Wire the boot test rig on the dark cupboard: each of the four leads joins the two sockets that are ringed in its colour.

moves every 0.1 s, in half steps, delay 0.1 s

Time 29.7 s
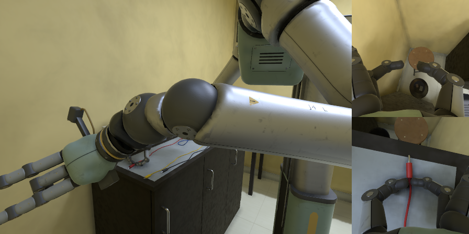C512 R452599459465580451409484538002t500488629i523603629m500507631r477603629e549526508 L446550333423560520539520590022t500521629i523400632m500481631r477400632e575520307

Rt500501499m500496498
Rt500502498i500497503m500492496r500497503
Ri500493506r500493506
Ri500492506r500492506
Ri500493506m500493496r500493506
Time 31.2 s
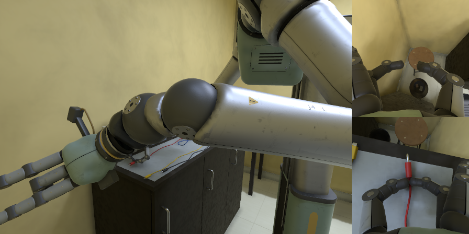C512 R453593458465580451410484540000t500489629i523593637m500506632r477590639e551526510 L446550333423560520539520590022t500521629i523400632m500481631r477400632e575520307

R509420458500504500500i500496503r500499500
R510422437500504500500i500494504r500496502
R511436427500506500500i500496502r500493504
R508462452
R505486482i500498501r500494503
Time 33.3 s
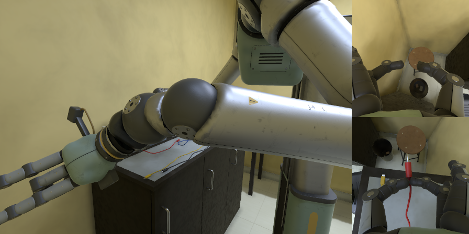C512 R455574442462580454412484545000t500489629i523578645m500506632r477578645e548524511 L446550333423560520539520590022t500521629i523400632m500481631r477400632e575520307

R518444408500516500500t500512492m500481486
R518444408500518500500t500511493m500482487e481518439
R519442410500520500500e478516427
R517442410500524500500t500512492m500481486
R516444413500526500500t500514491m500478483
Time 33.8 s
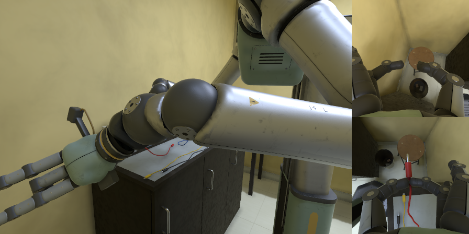C512 R459558418455580461421484560000t500489629i523578645m500506632r477578645e544528498 L446550333423560520539520590022t500521629i523400632m500481631r477400632e575520307

R519444412500528500500t500512492i500499501m500481486r500499500e463494411
R520444414502530499500t500514491i500499500m500478483e467490395
R517454433502534499500t500516489m500475480e490498387
R506490498500536500500t500518487m500472476e520516451
R498528561500536500500t500517487m500473477e536526532
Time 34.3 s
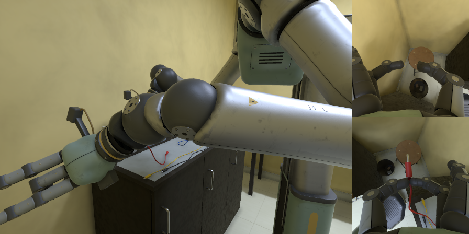C512 R462545398446580475442485580000t500489629i523577645m500506632r477577645e537527472 L446551332423560520539520590022t500521629i523400632m500481631r477400632e575520307

R492544593500536500500t500518486m500472475e531520576
R490542594501538502500t500515489i500498501m500476481r500498501e523508585
R490540584501538502500t500512492m500481486e515500579
R491540575501536502500i500499501m500480485r500499500e511494570
R491538575501538502500t500511493i500501500m500481487r500501500e507490562
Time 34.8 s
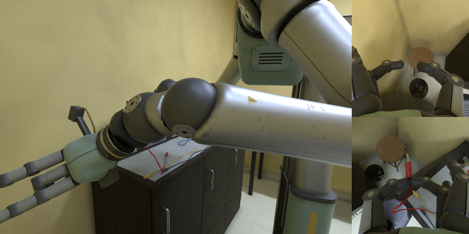C512 R460557421441581496473485595000t500489630i523575646m500506632r477575646e545531486 L446550333423560520539520590022t500521629i523400632m500481631r477400632e575520307

R491536575501538502500e504488553
R492536577501538502500e502486547
R490536577501538502500t500512492i500501500e500486539
R489536575501536502500
R491538575500536500500
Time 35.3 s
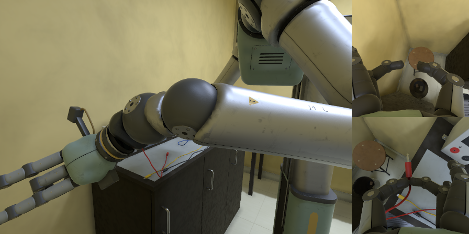C512 R457568441443580517507485599000t500489630i523577646m500506632r477577646e547529500 L446550333423560520539520590022t500521629i523400632m500481631r477400632e575520307

R491536573500538500500
R491536573501538502500
R490538577501538502500e499496504
R488538576500536500500e500502494
R483544573500536500500t500513491m500480485r500501499e493502483
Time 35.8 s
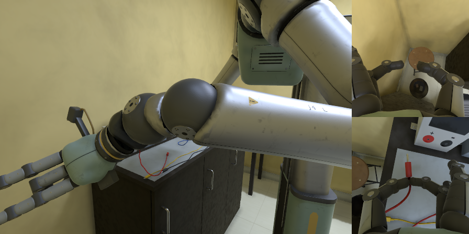C512 R454579462453581535541485590000t500489630i523577646m500506632r477577646e547527504 L446550333423560520539520590022t500521629i523400632m500481631r477400632e575520307

R475544569501532502500t500512492m500481486e487502475
R473540553502522501500t500513491m500480485e488504472
R476530534502510499500t500515490m500477482
R488514516t500517487m500474478
Rt500516488m500475479r500499500
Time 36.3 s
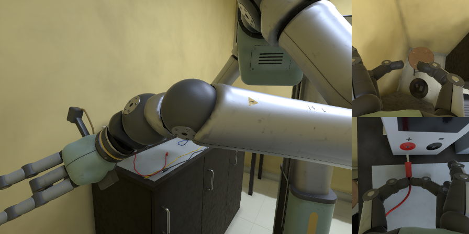C512 R447590476462581545559484579000t500489630i523577646m500506632r477578645e544528498 L446550333423560520539520590022t500521629i523400632m500481631r477400632e575520307

R504500501t500513491i500498500m500479485r500497501
Rt500512492i500499500m500481486r500499501
hold
Rr500501500
hold
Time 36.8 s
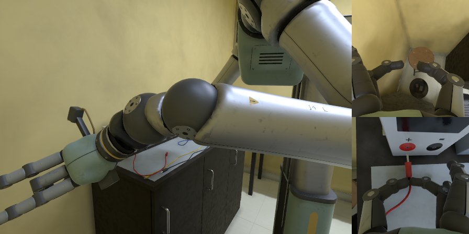C512 R447590476461581545559484579000t500489630i523576646m500506632r477577646e544528498 L446550333423560520539520590022t500521629i523400632m500481631r477400632e575520307

hold
hold
R499496504495502495500
R496496507491502490500
R494496508490502486500
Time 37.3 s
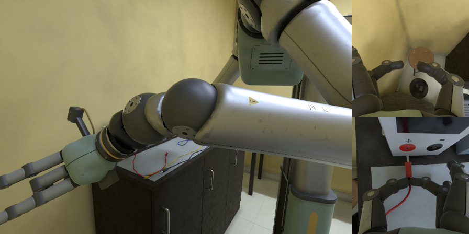C512 R446590477464583543559484579000t500489630i523576646m500506632r477577646e544528497 L446550333423560520539520590022t500521629i523400632m500481631r477400632e575520307

R494496508491502488500
R497496505494502491500
Ri500501499
R502498501
hold
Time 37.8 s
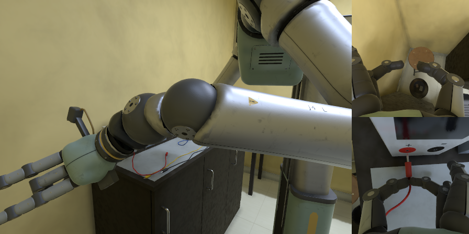C512 R445589478471587539559484579000t500489630i523576645m500506632r477577646e544530492 L446550333423560520539520590022t500521629i523400632m500481631r477400632e575520307

hold
R501496502
R497496505
R497498505
R497498505
R495498505
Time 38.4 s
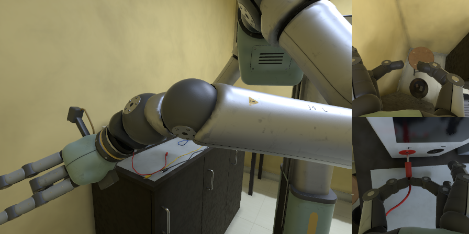C512 R444589478471587539559484579000t500489630i523577645m500506632r477577646e544529492 L446550333423560520539520590022t500521629i523400632m500481631r477400632e575520307

R495498505
hold
hold
hold
R499498504
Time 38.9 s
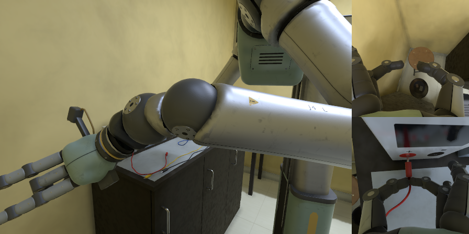C512 R443589479471587539559484579000t500489630i523577645m500506632r477577646e543529492 L446550333423560520539520590022t500521629i523400632m500481631r477400632e575520307

R498498507
R496498507
R494498508t500514490i500501500m500478483r500501499
R492496508t500516488m500475480
R492498510t500518487m500473477
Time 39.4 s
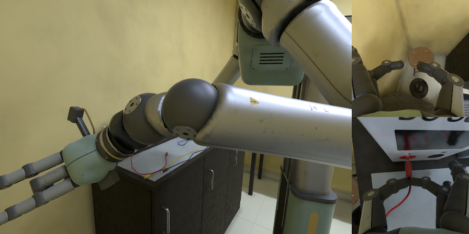C512 R442589480471587539559484579000t500489630i523578645m500506632r477577645e542529491 L446550333423560520539520590022t500521629i523400632m500481631r477400632e575520307

R494498508t500520485m500470473
R492496510t500521483m500468470
R491496511t500522482m500467468
R489498513
R485498514
